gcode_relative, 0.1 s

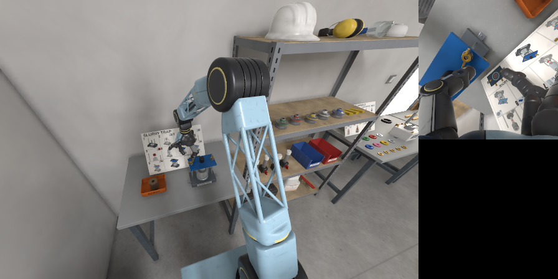R 720 115 1006, 1 0 -100, 76 65 1, 51, tips 0 -37 175, 30 124 157, 0 37 178, -30 125 157. Camera 23 179 1657, 76 -22 -61, -28 -96 0

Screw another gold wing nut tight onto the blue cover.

G91 G1 X-9.1 Y-0.7 Z-0.4 A0.0 B0.0 C0.0 S53.1
